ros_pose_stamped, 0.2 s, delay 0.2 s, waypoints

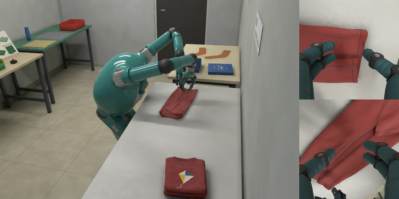R 481 35 113, -12 -5 -99, -67 -73 12, 47, tips 0 -32 145, 12 32 147, -12 31 146. L 385 214 75, 1 0 -100, 5 100 0, 46, tips 0 32 146, 12 -31 147, -12 -31 147. Base. Camera 850 -1799 997, -30 83 -46, 95 32 -4
right_pose: {position: {x: 0.4805, y: 0.0347, z: 0.1128}, orientation: {x: 0.930, y: -0.363, z: -0.049, w: 0.045}}
right_gripper: {position: 0.0468}
right_thumb: {thumb_x: 0.0000, thumb_y: -0.0325, thumb_z: 0.1452}
right_index: {index_x: 0.0115, index_y: 0.0317, index_z: 0.1471}
right_middle: {middle_x: -0.0115, middle_y: 0.0312, middle_z: 0.1465}
left_pose: {position: {x: 0.3850, y: 0.2144, z: 0.0747}, orientation: {x: 0.024, y: 1.000, z: 0.000, w: 0.005}}
left_gripper: {position: 0.0457}
left_thumb: {thumb_x: 0.0000, thumb_y: 0.0319, thumb_z: 0.1456}
left_index: {index_x: 0.0115, index_y: -0.0310, index_z: 0.1467}
left_middle: {middle_x: -0.0115, middle_y: -0.0308, middle_z: 0.1468}
base: {forward: 0.0000, left: 0.0000, turn_left: 0.000}

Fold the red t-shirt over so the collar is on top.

right_pose: {position: {x: 0.4912, y: 0.0905, z: 0.1043}, orientation: {x: 0.961, y: -0.271, z: -0.039, w: 0.031}}
right_gripper: {position: 0.0469}
right_thumb: {thumb_x: 0.0000, thumb_y: -0.0322, thumb_z: 0.1456}
right_index: {index_x: 0.0115, index_y: 0.0316, index_z: 0.1471}
right_middle: {middle_x: -0.0115, middle_y: 0.0317, middle_z: 0.1465}
left_pose: {position: {x: 0.3850, y: 0.2145, z: 0.0735}, orientation: {x: 0.024, y: 1.000, z: 0.000, w: 0.005}}
left_gripper: {position: 0.0463}
left_thumb: {thumb_x: 0.0000, thumb_y: 0.0322, thumb_z: 0.1456}
left_index: {index_x: 0.0115, index_y: -0.0314, index_z: 0.1470}
left_middle: {middle_x: -0.0115, middle_y: -0.0311, middle_z: 0.1471}
base: {forward: -0.0003, left: 0.0008, turn_left: -0.001}
